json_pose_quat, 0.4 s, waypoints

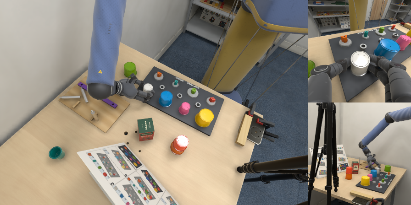R 333 -678 47, -42 69 -59, 85 53 3, 45, tips 0 -34 176, 15 32 178, -15 34 178. Base. Camera 831 -669 783, -49 4 -87, -4 100 7
{"arm": {"position": [0.333, -0.678, 0.047], "rotation": [0.389, -0.426, -0.784, -0.229], "gripper": 0.045, "thumb": [0.000, -0.034, 0.176], "index": [0.015, 0.032, 0.178], "middle": [-0.015, 0.034, 0.178]}, "base": [0.000, 0.000, 0.000]}

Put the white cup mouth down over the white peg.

{"arm": {"position": [0.333, -0.678, 0.049], "gripper": 0.043, "thumb": [0.000, -0.035, 0.176], "index": [0.015, 0.033, 0.178]}, "base": [0.000, 0.000, -0.001]}
